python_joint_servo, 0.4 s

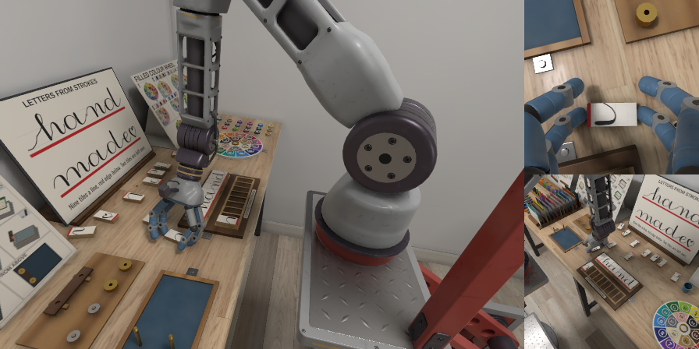R joints 19 46 131 78 30 -84, 650 -8 24, 10 47 -87, 98 -20 1, 56, tips 18 -36 147, 18 36 146, -18 36 146, -18 -37 146. Torso joints 472. Base. Camera 399 419 521, 10 -84 -54, -98 -18 9
arm.servo_j([0.327, 0.805, 2.280, 1.356, 0.515, -1.469])
arm.gripper.move(0.056)
arm.move_thumb(0.018, -0.036, 0.147)
arm.move_index(0.018, 0.036, 0.146)
arm.move_middle(-0.018, 0.036, 0.146)
arm.move_ring(-0.018, -0.037, 0.146)
torso.move(0.472)
base.move(0.000, 0.000, 0.000)

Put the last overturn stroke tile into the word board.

arm.servo_j([0.327, 0.786, 2.287, 1.339, 0.517, -1.450])
arm.gripper.move(0.052)
arm.move_thumb(0.018, -0.035, 0.146)
arm.move_index(0.018, 0.034, 0.146)
arm.move_middle(-0.018, 0.034, 0.147)
arm.move_ring(-0.018, -0.034, 0.146)
